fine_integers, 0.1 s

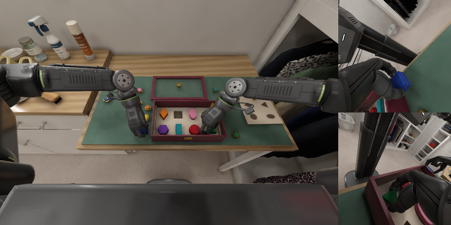R 351 -174 40, -12 -8 -99, -52 86 -1, 32, tips 12 13 105, 21 53 106, 4 62 105, -8 36 47, -18 35 43. L 346 108 66, 3 -27 -96, 100 10 0, 35, tips 13 -14 105, 20 -62 105, 5 -62 105, -9 -33 51, -18 -33 46. Base. Head 0 57. Camera 124 0 538, 54 0 -84, 0 -100 0
35142,-17381,4005,8021,-28950,716,3228,1179,1288,10456,2059,5314,10605,448,6238,10502,-843,3563,4722,-1813,3498,4285,34609,10837,6627,19616,21655,-2743,3498,1283,-1426,10460,1957,-6186,10533,539,-6183,10511,-850,-3349,5115,-1775,-3287,4601,0,0,0,-11,10002

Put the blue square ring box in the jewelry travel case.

35139,-17402,4151,8021,-28952,719,3760,1179,988,10456,2060,5536,10611,448,6460,10506,-856,3586,4716,-1760,3419,4359,35148,9822,11180,18409,22598,-2580,2007,1366,-2719,10255,1887,-5535,10421,527,-5560,10322,-850,-3349,4915,-1775,-3387,4401,-1,-9,-1,-9,10002
